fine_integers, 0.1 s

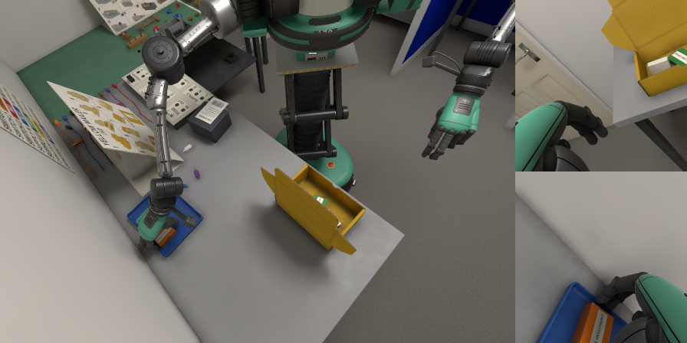R 596 -534 831, -12 -12 -99, 71 -71 0, 79, tips 15 -1 124, 25 92 126, 6 94 126, -10 40 66, -22 39 60. L 439 242 967, 13 -6 -99, -88 46 -15, 60, tips 15 -9 124, 24 -84 125, 6 -84 125, -10 -40 66, -22 -39 60. Base. Camera 810 -163 1559, -49 -9 -87, 3 99 -12
59572,-53376,83087,28322,11749,-2434,7867,1480,-59,12427,2472,9210,12555,643,9405,12562,-984,4019,6599,-2154,3888,5962,43924,24176,96682,-15825,26110,-1892,5980,1504,-926,12428,2390,-8412,12527,617,-8400,12541,-1002,-3976,6641,-2162,-3859,5958,0,0,0

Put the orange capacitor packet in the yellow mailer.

59331,-53229,83067,28338,11756,-2469,7879,1490,-35,12431,2386,9292,12485,590,9464,12562,-957,3986,6574,-2063,3918,5923,43925,24184,96654,-15826,26112,-1893,5968,1512,-965,12426,2387,-8365,12526,615,-8367,12548,-1003,-3997,6628,-2122,-3909,5926,-8,-15,1
